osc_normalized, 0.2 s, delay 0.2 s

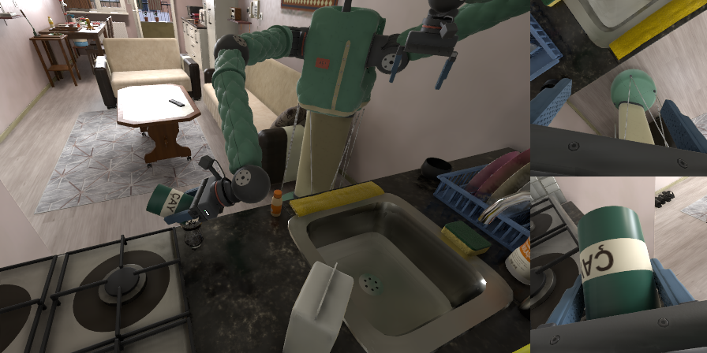R 1070 -165 1046, 31 -84 -45, -94 -34 0, 72. L 563 309 1317, 0 0 -100, 0 -100 0, 110. Camera 1418 204 1486, -76 -30 -58, -40 92 5

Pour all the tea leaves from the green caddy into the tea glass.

[-0.006, -0.001, 0.003, -0.023, 0.003, 0.001, -0.13, 0.000, 0.000, 0.000, 0.000, 0.000, 0.000, -1.00]
